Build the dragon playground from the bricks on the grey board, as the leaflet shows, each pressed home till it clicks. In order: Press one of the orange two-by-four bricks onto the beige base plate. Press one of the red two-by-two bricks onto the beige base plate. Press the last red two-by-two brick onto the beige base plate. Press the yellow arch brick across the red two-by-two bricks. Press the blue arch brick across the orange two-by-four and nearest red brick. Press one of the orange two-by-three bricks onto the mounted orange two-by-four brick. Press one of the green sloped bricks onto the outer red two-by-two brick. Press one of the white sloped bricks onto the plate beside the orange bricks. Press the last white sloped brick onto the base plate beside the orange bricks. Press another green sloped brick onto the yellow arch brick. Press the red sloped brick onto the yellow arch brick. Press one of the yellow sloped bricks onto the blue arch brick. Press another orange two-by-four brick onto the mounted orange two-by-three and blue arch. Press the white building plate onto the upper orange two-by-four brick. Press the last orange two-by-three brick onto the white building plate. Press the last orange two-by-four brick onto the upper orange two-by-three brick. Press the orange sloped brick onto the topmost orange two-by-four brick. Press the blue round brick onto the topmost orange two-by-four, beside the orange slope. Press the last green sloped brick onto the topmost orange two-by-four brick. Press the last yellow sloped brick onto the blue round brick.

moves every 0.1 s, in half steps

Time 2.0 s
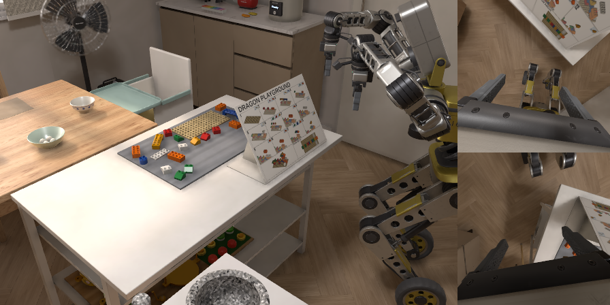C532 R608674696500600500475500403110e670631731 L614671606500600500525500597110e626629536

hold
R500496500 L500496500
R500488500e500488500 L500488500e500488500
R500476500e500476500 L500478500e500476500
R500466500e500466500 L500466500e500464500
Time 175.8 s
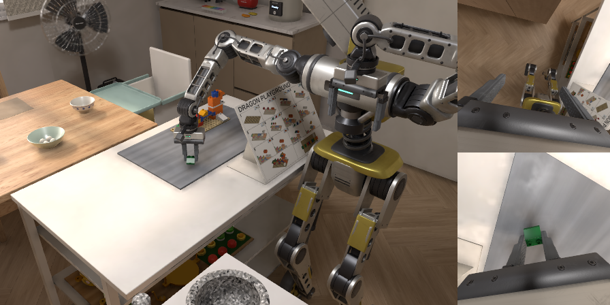C532 R462724602500600500401500510030e500624643 L573624479500600500428500570110e640582455

R519462602500520500500
R519462607499522498500
R520464608499522498500
R519464607500524500500
R519462607502526499500e554464520
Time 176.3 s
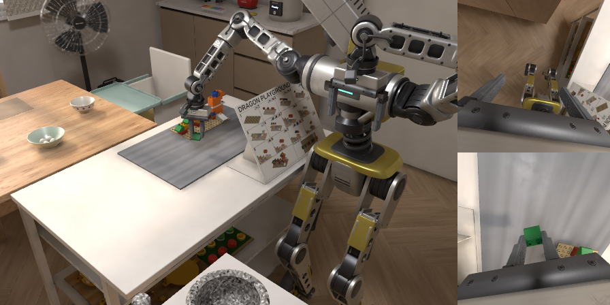C532 R467714630500600499405500530030e515608651 L573624479500600500428500570110e640582455

R519462607502526499500e554474520
R519462607500526500500
R519462607500526500500
R519464607502526499500
R519464607502524499500
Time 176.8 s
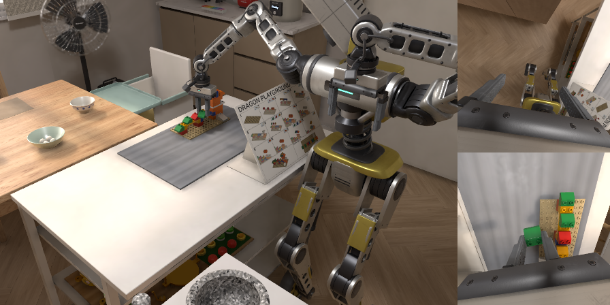C532 R472703659500600500415500553030e528603655 L574624479500600500428500570110e640582455

R519462607500522500500
R518466605500520500500
R518472600500516500500
R516482586502512499500e510524511
R512494570502508499500
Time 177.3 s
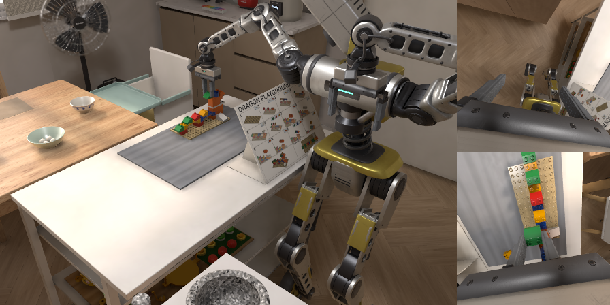C532 R477695686500600499425500567030e534606658 L574624479500600500428500570110e640582455

R508508547502504499500
R504522527
R501522511
R499512503
hold
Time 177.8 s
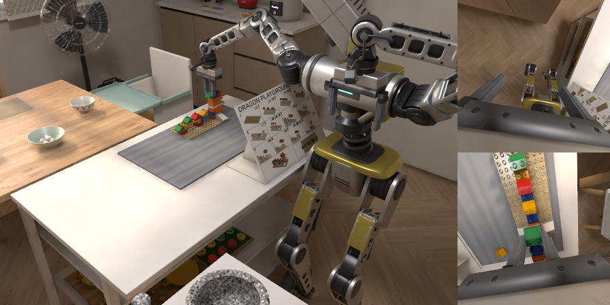C532 R478699693500600500427500568030e533611659 L573624479500600500428500570110e640582455

hold
R501506502500502500500
R504510503
R503508501
R502502499
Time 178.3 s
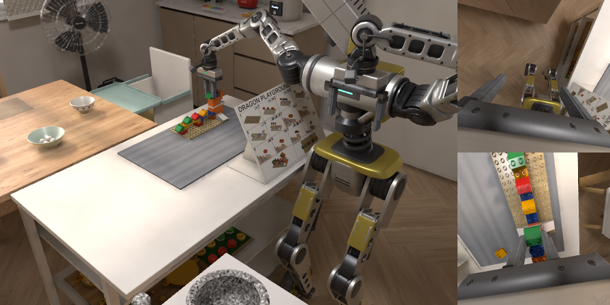C532 R479700694500600500427500569030e533612659 L574624479500600500428500570110e640582455

R500502500
R497502504
hold
R500504500
R501510497
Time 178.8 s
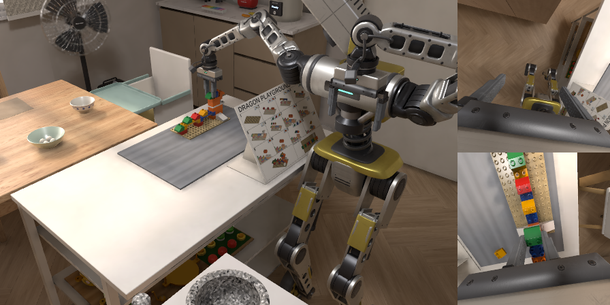C532 R479700694500600500427500569030e532612659 L574624479500600500428500570110e640582455

R501516497
R501518497
R501516497
R501510497
R499502498
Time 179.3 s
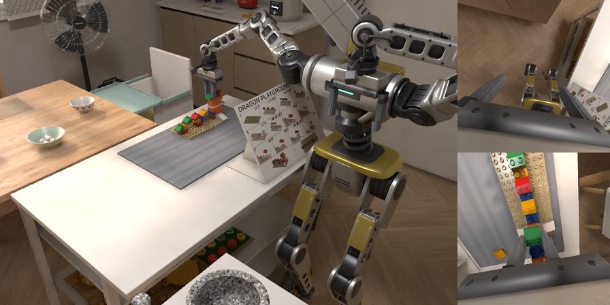C532 R479701694500600500427500569030e532613659 L574624479500600500428500570110e640582455

R499500498
hold
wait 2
R500500500498500501514
hold
hold
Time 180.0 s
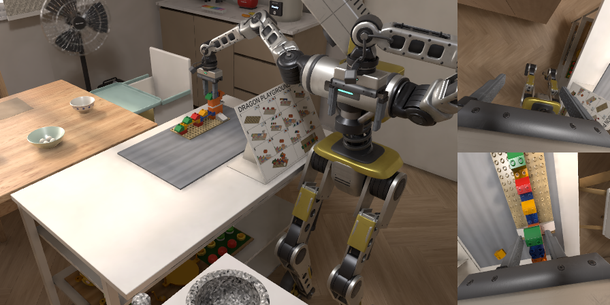C532 R479701694500600500427500569044e532612659 L574624479500600500428500570110e640582455

hold
R502496499
R504474498
R513452498500504500500
R544454494500520500500
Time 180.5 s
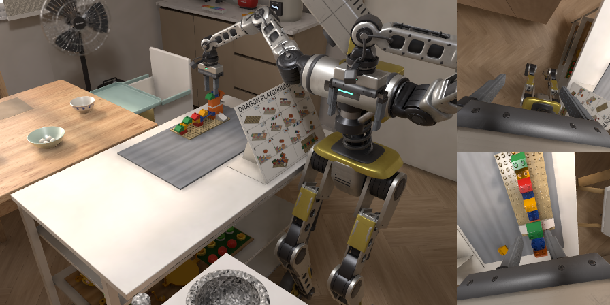C532 R481694693500600500429500571044e535609659 L573624479500600500428500570110e640582455

R575472485500540500500
R590498483500560500500
R589520481499572498500
R581532482499576498500
R575534485500578500500e511470486
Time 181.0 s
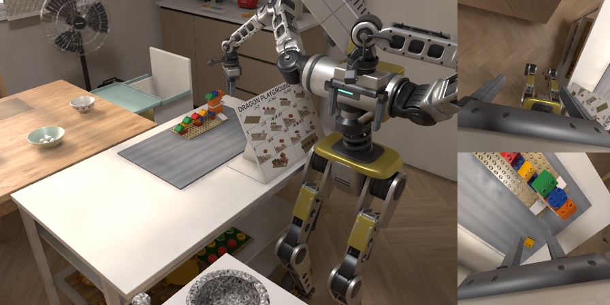C532 R503697689500600500482500598044e548597656 L573624479500600500428500570110e640582455

R575538485500578500500e489468483
R574542483500576500500e482478487
R573554484500572500500e488498499
R569564486500566500500
R551566490499544498500
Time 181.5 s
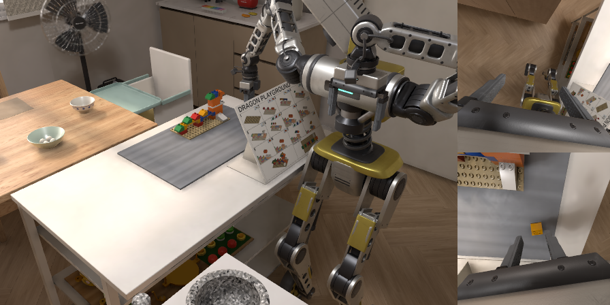C532 R523711685500600500547500588044e546594655 L574624479500600500428500570110e640582455

R529562495499520498500
R512550496
R504538498
R500520500
hold
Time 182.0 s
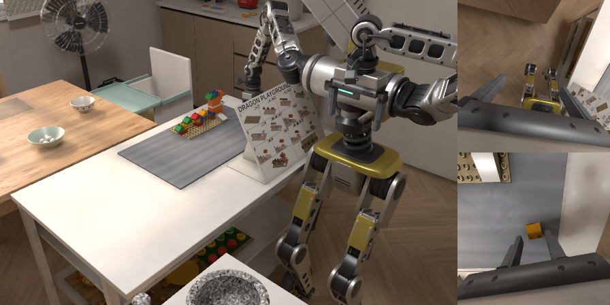C532 R525722684500600500551500586044e544602658 L573624479500600500428500570110e640582455

R500500500
hold
R500502500
R503510501
R503520501500498500500
R500526500
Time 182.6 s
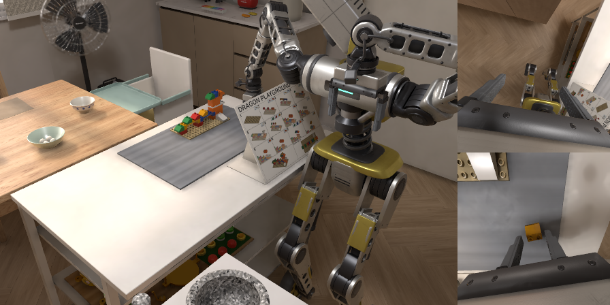C532 R526725684500600500550500586044e543604659 L574624479500600500428500570110e640582455

R500526500
R500520500
R500512500
R500506500
hold
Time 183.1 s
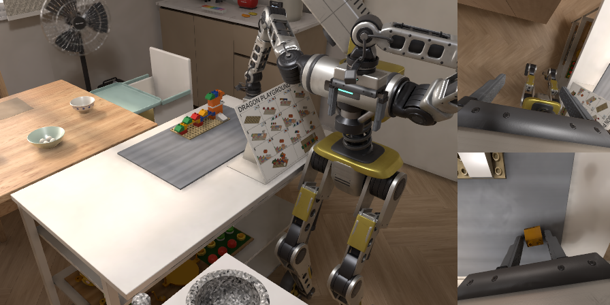C532 R526729684500600500550500586044e542608660 L574624479500600500428500570110e640582455

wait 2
R500500500500500500460
R500500500500500500460
R500500500500500500464
hold
R500486500
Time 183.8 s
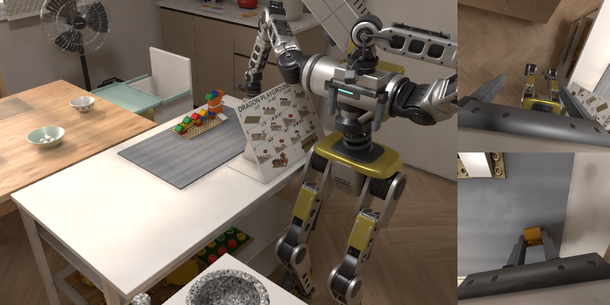C532 R526729684500600500550500587030e542608660 L574624479500600500428500570110e640582455

R498460501
R491434504500494500500
R479416508500482500500
R462414514498464501500
R447422519498442501500
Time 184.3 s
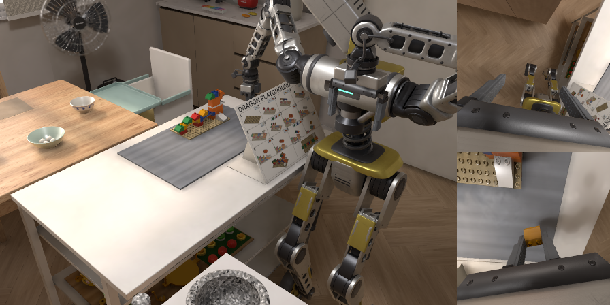C532 R521711686500600500537500593030e545595656 L574624479500600500428500570110e640582455

R438436524500428500500
R434450524500424500500
R434458524501424502500
R432462525501424502500
R428464526500426500500
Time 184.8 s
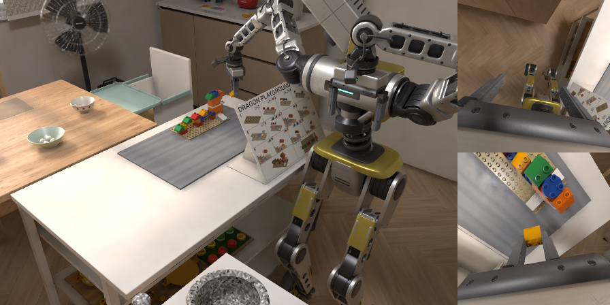C532 R504697693500600500469500595030e546596656 L574624479500600500428500570110e640582455

R422466527500428500500
R425474528500438500500
R434486524500454500500
R451502518500474500500
R471518510501490502500
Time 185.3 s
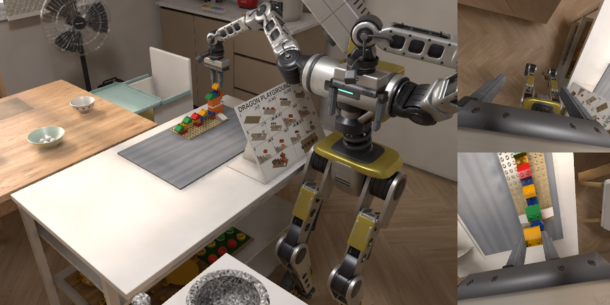C532 R485691699500600500428501569030e536606658 L573624479500600500428500570110e640582455

R489522505501498502500
hold
hold
hold
R500506500
